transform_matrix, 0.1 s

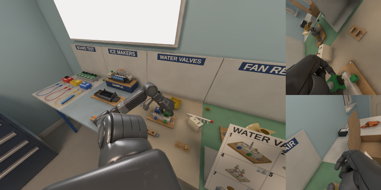R 606 57 334, 49 66 -57, 80 -60 0, 19, tips 17 23 106, 17 71 108, 6 43 74, -10 40 66, -21 39 59. L 298 447 82, 21 21 -96, -68 73 1, 20, tips 17 -23 124, 17 -70 125, 6 -45 63, -10 -43 56, -22 -41 51. Base. Head 72 38. Camera 36 85 580, 22 75 -62, 95 -30 -4
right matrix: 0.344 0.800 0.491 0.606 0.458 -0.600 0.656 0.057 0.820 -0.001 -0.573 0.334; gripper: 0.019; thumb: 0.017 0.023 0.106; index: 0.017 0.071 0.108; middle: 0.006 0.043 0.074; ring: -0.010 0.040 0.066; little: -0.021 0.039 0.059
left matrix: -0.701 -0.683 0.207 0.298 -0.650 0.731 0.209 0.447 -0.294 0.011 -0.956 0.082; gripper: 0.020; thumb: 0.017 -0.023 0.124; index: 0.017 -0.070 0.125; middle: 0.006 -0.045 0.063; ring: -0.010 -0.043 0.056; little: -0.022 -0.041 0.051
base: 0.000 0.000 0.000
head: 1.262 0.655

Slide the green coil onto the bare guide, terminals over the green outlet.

right matrix: 0.344 0.800 0.492 0.606 0.458 -0.600 0.656 0.057 0.820 -0.001 -0.572 0.334; ring: -0.010 0.041 0.066
left gripper: 0.021; thumb: 0.018 -0.022 0.124; index: 0.017 -0.071 0.125; middle: 0.006 -0.045 0.062; ring: -0.010 -0.042 0.056; little: -0.021 -0.041 0.051
head: 1.261 0.655
